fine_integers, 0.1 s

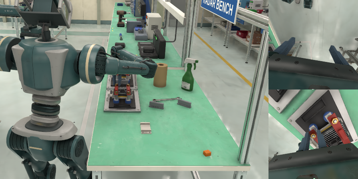R 479 -201 945, 1 0 -100, -17 -98 0, 23. L 328 256 1162, 0 0 -100, 0 100 0, 110. Base. Camera -1142 -662 1619, 90 19 -39, 22 -97 3
47925,-20138,94484,31270,-2748,116,2329,32807,25632,116235,-7,-31413,22,11000,0,0,0

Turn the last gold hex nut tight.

47952,-20141,94494,30935,5442,122,2329,32807,25630,116235,-7,-31413,21,11000,10,9,1
